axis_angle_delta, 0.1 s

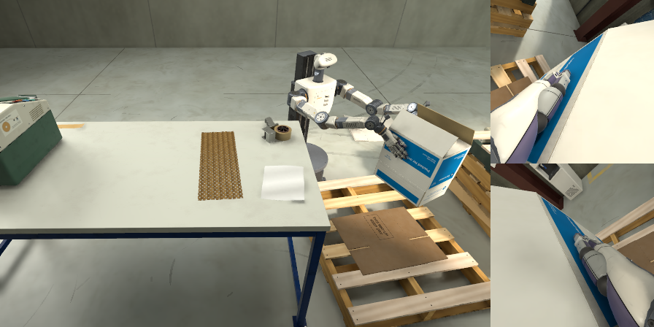R 863 -3 902, 41 88 -23, 76 -47 -45, 28, tips 51 105 74, 27 143 97, 4 153 102, -18 144 98, -40 125 83. L 865 125 902, 38 -90 -23, -78 -44 45, 28, tips 51 -105 74, 26 -143 97, 4 -154 102, -18 -145 97, -40 -123 85. Base. Camera 1729 -1568 1892, -70 39 -60, 49 87 0

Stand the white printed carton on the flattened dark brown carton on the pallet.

right position: -0.4 1.1 -1.8; rotation: 0.43 -0.22 0.88 2.3; gripper: 2.4; thumb: 0.0 0.0 -0.1; index: 0.0 0.1 -0.3; middle: 0.2 -0.6 0.7; ring: 0.1 -0.4 0.4; little: 0.0 0.0 0.0
left position: -0.3 -1.0 -1.9; rotation: -0.46 -0.11 -0.88 2.2; gripper: 1.3; thumb: 0.0 0.0 0.1; index: 0.0 0.5 0.6; middle: 0.1 0.6 0.7; ring: 0.0 0.4 0.4; little: 0.0 0.0 0.0
base: 0.0 0.0 0.0
